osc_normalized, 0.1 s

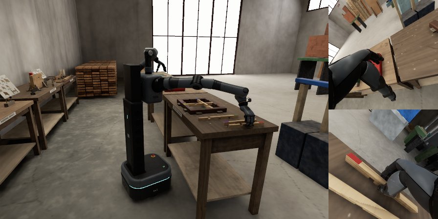R 495 -758 21, 0 1 -100, -24 -97 -1, 12, tips 17 33 123, 25 62 124, 6 61 124, -14 60 122. L 427 431 302, 0 0 -100, -100 0 0, 96, tips 17 13 122, 29 -106 123, 6 -107 125, -18 -107 121. Base. Camera -717 -1587 542, 48 82 -30, 86 -51 0

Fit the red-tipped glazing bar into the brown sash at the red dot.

[0.000, 0.000, 0.052, 0.000, 0.000, 0.000, 1.00, 0.000, 0.000, 0.000, 0.000, 0.000, 0.000, 0.000, 0.000, 0.000, 0.000, 0.000, 0.000, 0.000, 0.000, 0.000, 0.000, 0.000, 0.000, -1.00, 0.000, 0.000, 0.000, 0.000, 0.000, 0.000, 0.000, 0.000, 0.000, 0.000, 0.000, 0.000, 0.000, 0.000, 0.000]
